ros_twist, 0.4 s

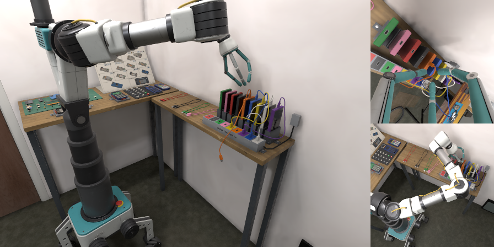R 630 -406 1081, 21 -49 -85, 6 -86 51, 30, tips 0 -21 200, 19 10 199, -18 11 200. Base. Camera -181 -922 1358, 58 66 -47, 75 -66 0

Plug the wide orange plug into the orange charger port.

twist: {linear: {x: -0.122, y: 0.011, z: 0.027}, angular: {x: 0.58, y: 0.53, z: 0.83}}
gripper: {position: 0.030}
thumb: {thumb_x: 0.000, thumb_y: 0.000, thumb_z: 0.000}
index: {index_x: 0.000, index_y: 0.000, index_z: 0.000}
middle: {middle_x: -0.001, middle_y: -0.003, middle_z: 0.000}
cmd_vel: {linear: {x: 0.000, y: 0.000}, angular: {z: 0.000}}
